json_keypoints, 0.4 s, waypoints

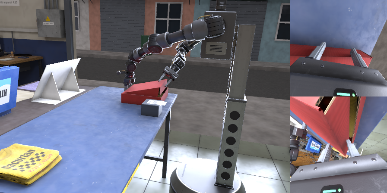R 398 -22 932, 41 66 -63, -83 -3 -56, 50. L 671 -6 854, 20 -24 -95, 2 -97 24, 80. Base. Camera 11 1652 1331, 28 -92 -28, -95 -31 4
{"right": {"points": [349.6, -101.4, 1008.5, 427.2, -21.5, 952.0, 369.6, -23.5, 912.9]}, "left": {"points": [647.3, 22.4, 967.8, 672.1, -54.2, 865.8, 670.4, 42.6, 841.5]}, "base": [0.0, 0.0, 0.000]}

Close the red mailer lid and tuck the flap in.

{"right": {"points": [352.6, -100.6, 1007.9, 431.1, -21.0, 952.3, 374.5, -22.6, 913.0]}, "left": {"points": [645.5, 20.8, 966.8, 670.7, -55.5, 864.7, 667.8, 41.0, 840.4]}}
